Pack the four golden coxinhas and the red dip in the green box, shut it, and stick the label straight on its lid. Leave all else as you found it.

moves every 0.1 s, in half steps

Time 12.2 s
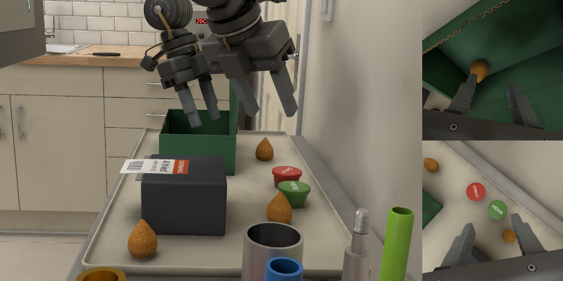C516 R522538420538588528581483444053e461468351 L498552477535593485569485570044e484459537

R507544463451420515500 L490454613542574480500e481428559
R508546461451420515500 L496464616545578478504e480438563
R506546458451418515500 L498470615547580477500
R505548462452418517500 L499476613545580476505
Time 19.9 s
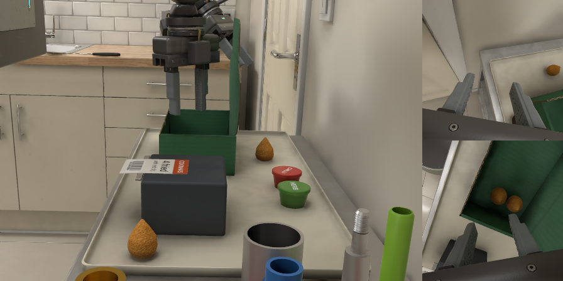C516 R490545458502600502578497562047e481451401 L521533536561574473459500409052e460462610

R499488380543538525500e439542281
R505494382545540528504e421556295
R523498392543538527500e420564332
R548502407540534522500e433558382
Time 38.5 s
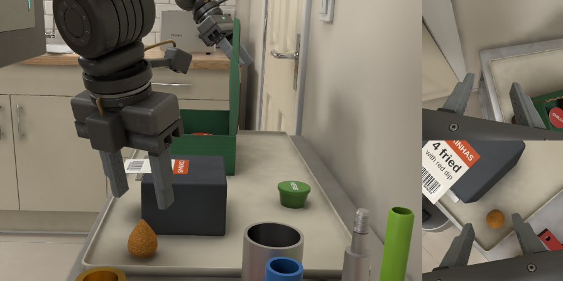C516 R480555383513597523587500450055e428474328 L521533535561574473459500409052e460462610

R500512500
R500530500
R500548500500500500497
R500558500
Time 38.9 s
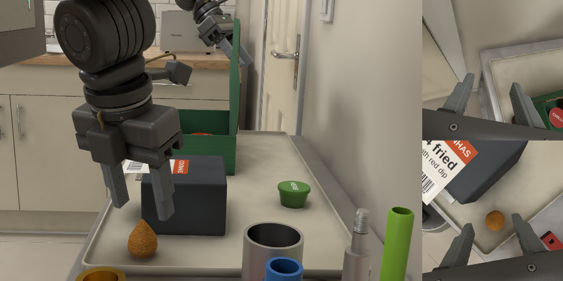C516 R480560383513597522587500450055e429475328 L521533535561574473459500409052e460462610

R500558500e512516503
R500548500500500500496e513512505
R500532500500500500497e508508502
R500516502e504508501
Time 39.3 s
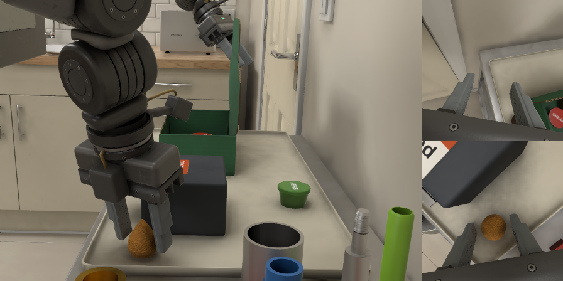C516 R480570383512597522587501450049e431478329 L521533535561574473459500409052e460462610

R500504500500500498497e498502500
R500500500
R500498500500500500497
hold
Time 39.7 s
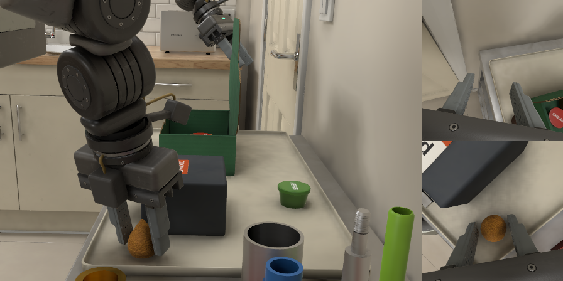C516 R480570383513597523587500450043e431478329 L521533535561574473459500409052e460462610

R500500500500500500497
hold
R500500500500500500497
hold
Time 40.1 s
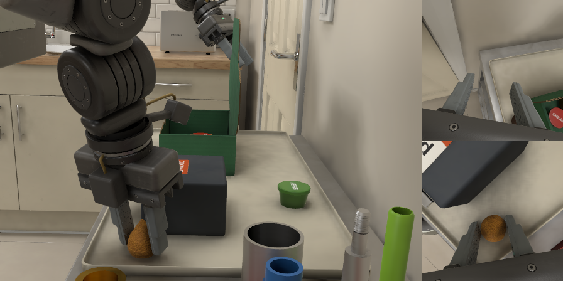C516 R480570383513597523587500451037e431478329 L521533535561574473459500409052e460462610

R500500500500500500497
hold
R500500500500500500497
R498490500500502500500
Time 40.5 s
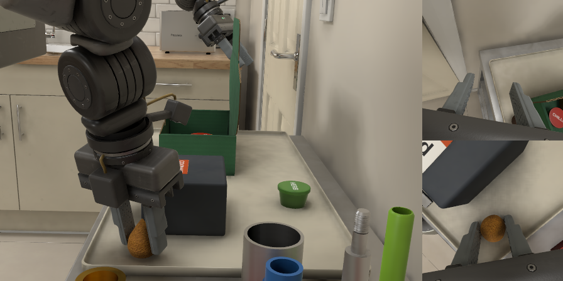C516 R480570383513597523587500451034e431478329 L521533535561574473459500409052e460462610

R495466495
R491436494500504500500
R488408497500504500500
R488396514500506500500
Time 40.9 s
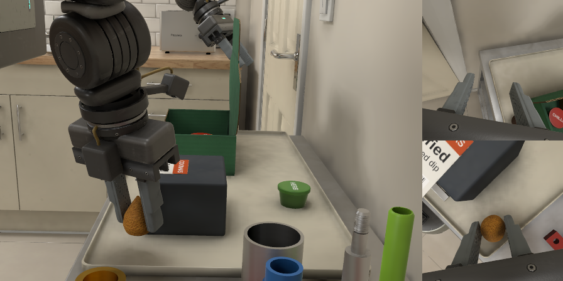C516 R479560383513597522586500449034e427475327 L521533535561574473459500409052e460462610

R495400538500508500500
R502416566500508500500e537442524
R510440593500508502500e572438543
R513464613500508502500e595440559
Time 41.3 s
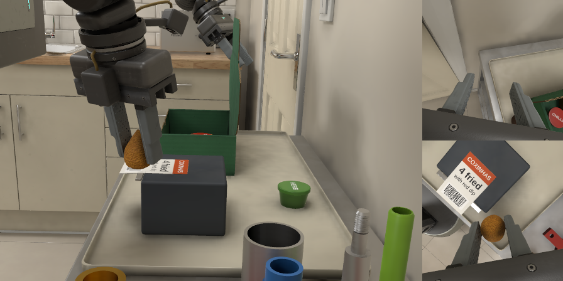C516 R479544393515596522583500444034e432466331 L521533535561574473459500409052e460462610

R517482624500508502500
R518494626500508500500
R518500624500508500500
R520500627502508500500
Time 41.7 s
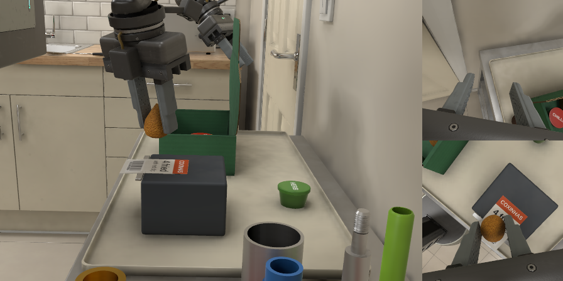C516 R482542417515597520580500440034e454458347 L521533535561574473459500409052e460462610

R520500625502508500500e595472614
R520502625502508500500e586474625
R518506624500508498500
R518508624500508498500
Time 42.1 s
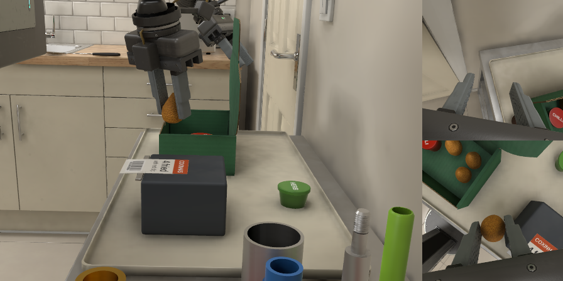C516 R486542440516597520576500435034e471453370 L521533535561574473459500409052e460462610

R516512626500508498500
R517520622500508500500
R516532617502506500500e542520628
R515546607502506500500e534532618
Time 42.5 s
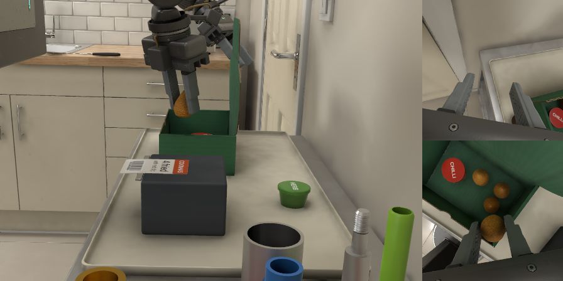C516 R490546464517597519573500432034e482455396 L521533535561574473459500409052e460462610

R512564585500506500500e530546596
R509576564e525560574
R507582539500502498500e519564548
R505576522
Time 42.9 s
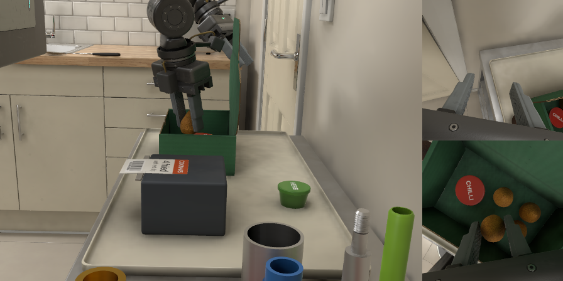C516 R491559478518597518571500430034e486465412 L521533536561574473459500409052e460462610

R505566512
R503548505500500500510
R502526500
R500508500
